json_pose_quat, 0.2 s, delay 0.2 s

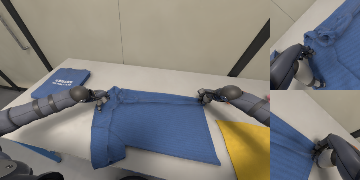R 625 -295 827, 0 0 -100, 100 1 0, 0, tips 15 46 121, 21 58 126, 4 56 125, -12 51 122, -28 53 109. L 489 285 827, 0 0 -100, -100 8 0, 84, tips 15 3 124, 21 -96 126, 4 -96 125, -13 -97 122, -27 -93 108. Base. Head 12 45. Camera 130 17 1357, 69 15 -71, 21 -98 0
{"right": {"position": [0.625, -0.295, 0.827], "rotation": [0.000, -0.704, -0.710, 0.001], "gripper": 0.000, "thumb": [0.015, 0.046, 0.121], "index": [0.021, 0.058, 0.126], "middle": [0.004, 0.056, 0.125], "ring": [-0.012, 0.051, 0.122], "little": [-0.028, 0.053, 0.109]}, "left": {"position": [0.489, 0.285, 0.827], "rotation": [0.001, -0.677, 0.736, -0.002], "gripper": 0.084, "thumb": [0.015, 0.003, 0.124], "index": [0.021, -0.096, 0.126], "middle": [0.004, -0.096, 0.125], "ring": [-0.013, -0.097, 0.122], "little": [-0.027, -0.093, 0.108]}, "base": [0.000, 0.000, 0.000], "head": [0.210, 0.784]}

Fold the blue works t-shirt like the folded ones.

{"right": {"thumb": [0.019, 0.068, 0.109], "index": [0.020, 0.039, 0.118], "middle": [0.004, 0.048, 0.121], "ring": [-0.012, 0.052, 0.122]}, "left": {"position": [0.489, 0.286, 0.823], "rotation": [0.001, -0.680, 0.733, -0.001], "index": [0.021, -0.095, 0.126], "middle": [0.004, -0.095, 0.125], "ring": [-0.013, -0.096, 0.122], "little": [-0.028, -0.097, 0.107]}}
